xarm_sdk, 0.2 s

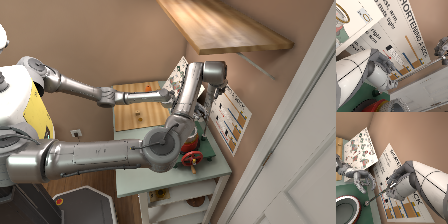R 827 -54 352, 6 4 -100, 78 62 7, 15, tips 16 35 134, 26 66 135, 7 66 135, -11 43 71. L 825 2 188, 7 -100 0, -100 -7 5, 30, tips 15 -28 134, 26 -74 136, 7 -74 135, -11 -43 71. Base. Camera 345 -651 898, 30 69 -66, 93 -37 4
right.set_servo_cartesian([826.9, -53.9, 352.3, 175.9, 0.3, 128.3])
right.set_gripper_position(122)
right.move_thumb(15.9, 34.8, 134.3)
right.move_index(25.6, 65.9, 135.2)
right.move_middle(6.9, 65.9, 135.0)
right.move_ring(-10.9, 43.4, 71.0)
left.set_servo_cartesian([825.3, 1.5, 188.4, 88.1, -86.9, 5.7])
left.set_gripper_position(242)
left.move_thumb(14.9, -28.0, 133.9)
left.move_index(25.9, -73.9, 135.8)
left.move_middle(6.9, -73.6, 135.3)
left.move_ring(-10.8, -43.4, 71.2)
base.move(0.0, 0.0, 0.0)

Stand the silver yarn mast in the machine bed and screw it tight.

right.set_servo_cartesian([827.5, -54.1, 352.4, 176.0, 0.3, 124.1])
right.set_gripper_position(0)
right.move_thumb(17.0, 51.4, 128.3)
right.move_index(24.6, 58.7, 132.4)
right.move_middle(6.8, 59.6, 131.3)
right.move_ring(-10.9, 43.4, 68.0)
left.set_servo_cartesian([825.5, 1.3, 188.1, 88.8, -86.9, 5.0])
left.move_thumb(15.2, -28.1, 133.9)
left.move_index(25.9, -73.8, 136.0)
left.move_middle(6.9, -74.1, 135.8)
left.move_ring(-10.8, -43.6, 71.1)
